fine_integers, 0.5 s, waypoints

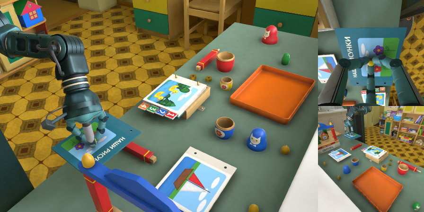R 73 -265 135, 0 0 -100, 56 83 0, 11, tips 0 -13 150, 11 7 150, -13 7 151. Base. Camera -229 -760 670, 60 50 -63, 60 -80 -7
7325,-26539,13521,-9235,-29982,-42,1088,0,-1336,15027,1128,651,14991,-1285,742,15065,0,0,0

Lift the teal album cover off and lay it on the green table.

3754,-26045,8263,-8834,-30111,-68,1043,0,801,13755,-1372,-749,13191,1415,-1058,12866,9,0,2
